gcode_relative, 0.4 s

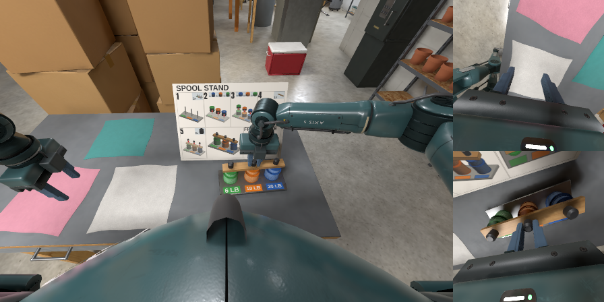R 453 -95 909, 1 1 -100, 0 -100 -1, 19. L 325 415 984, -1 0 -100, 99 10 -1, 56. Base. Head 0 50. Camera 106 0 1389, 64 0 -77, 0 -100 0

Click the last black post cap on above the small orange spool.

T1 G91 G1 X0.2 Y0.2 Z-7.9 A0.0 B0.0 C0.0 S0.3
